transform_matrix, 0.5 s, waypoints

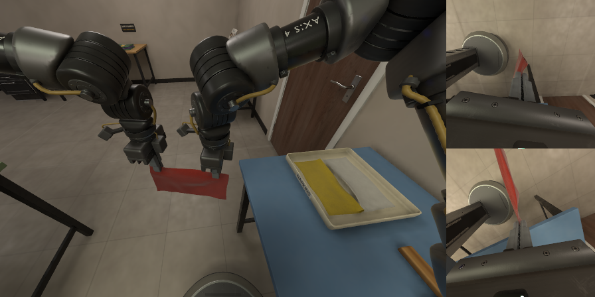R 403 21 995, 0 0 -100, 99 -14 0, 2. L 427 199 995, 0 0 -100, 99 -13 0, 2. Base. Head 0 43. Camera 133 0 1345, 73 0 -68, 0 -100 0
right matrix: 0.142 0.990 0.001 0.403 0.990 -0.142 0.004 0.021 0.005 0.000 -1.000 0.995; gripper: 0.002
left matrix: 0.133 0.991 -0.003 0.427 0.991 -0.133 0.002 0.199 0.002 -0.004 -1.000 0.995; gripper: 0.002
base: 0.000 0.000 0.000
head: 0.001 0.750

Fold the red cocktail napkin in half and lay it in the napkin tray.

right matrix: 0.142 0.990 0.001 0.403 0.990 -0.142 0.004 0.021 0.004 0.000 -1.000 0.995; gripper: 0.000
left matrix: 0.133 0.991 -0.004 0.427 0.991 -0.133 0.002 0.199 0.002 -0.004 -1.000 0.995; gripper: 0.000
base: 0.139 0.000 -0.001
head: -0.002 0.750
